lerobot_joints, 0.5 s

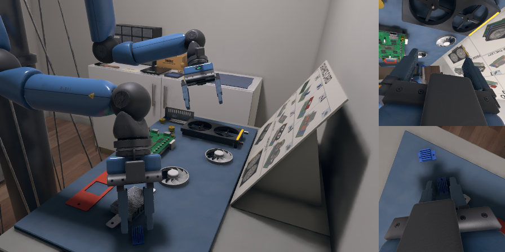R joints -6 5 87 -25 -78 62, 532 -265 892, 29 -39 -87, -81 -59 0, 33. L joints 14 -2 109 36 -88 95, 496 186 985, 40 -51 -77, 91 32 26, 94. Torso joints 802. Base. Camera 738 -577 1253, -32 86 -41, 93 37 6
{"right_j1.pos": -5.7, "right_j2.pos": 5.4, "right_j3.pos": 87.4, "right_j4.pos": -25.5, "right_j5.pos": -78.1, "right_j6.pos": 61.6, "right_grip.pos": 35, "left_j1.pos": 14.2, "left_j2.pos": -2.2, "left_j3.pos": 108.7, "left_j4.pos": 36.1, "left_j5.pos": -88.1, "left_j6.pos": 94.7, "left_grip.pos": 100, "t1.pos": 802.0, "forward.pos": 0.0, "left.pos": 0.0, "turn_left.pos": 0.0}

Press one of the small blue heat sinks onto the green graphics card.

{"right_j1.pos": -5.6, "right_j2.pos": 5.5, "right_j3.pos": 86.4, "right_j4.pos": -25.5, "right_j5.pos": -77.3, "right_j6.pos": 62.0, "right_grip.pos": 0, "left_j1.pos": 14.2, "left_j2.pos": -2.2, "left_j3.pos": 108.7, "left_j4.pos": 36.1, "left_j5.pos": -88.1, "left_j6.pos": 94.7, "left_grip.pos": 100, "t1.pos": 802.0, "forward.pos": -0.1, "left.pos": 0.0, "turn_left.pos": 0.0}
